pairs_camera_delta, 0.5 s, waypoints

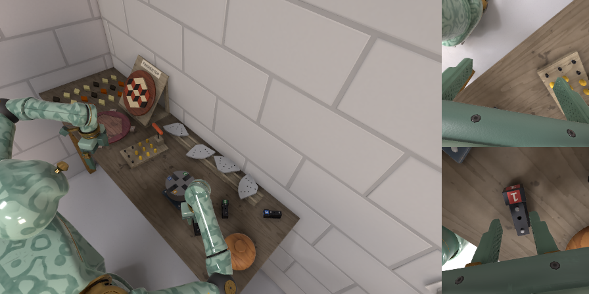R -98 290 978, -11 66 75, 97 -10 22, 38. L -478 30 976, -12 65 75, 11 -74 66, 110. Base. Camera 992, 10 -65 -75

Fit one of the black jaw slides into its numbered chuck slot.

R: position x=+4 y=+16 z=+15 rotation rx=+1.0 ry=+0.2 rz=+0.0 | L: position x=+0 y=+0 z=+0 | base forward=+0 left=+0 turn_left=+0.0
